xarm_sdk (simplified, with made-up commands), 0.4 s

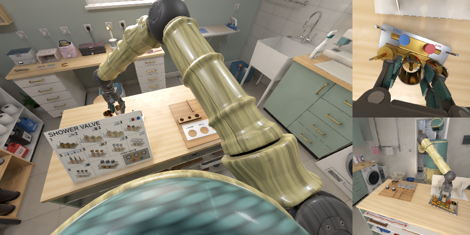R 800 177 989, 0 -1 -100, 17 99 -1, 54. Base. Head -16 50. Camera 125 -21 1615, 61 -17 -77, -27 -96 0
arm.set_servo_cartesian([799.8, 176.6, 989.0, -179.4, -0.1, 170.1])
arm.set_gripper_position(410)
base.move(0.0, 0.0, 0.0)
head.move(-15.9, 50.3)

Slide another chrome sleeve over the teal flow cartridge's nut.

arm.set_servo_cartesian([800.0, 175.4, 986.1, -179.4, 0.0, 170.1])
arm.set_gripper_position(365)
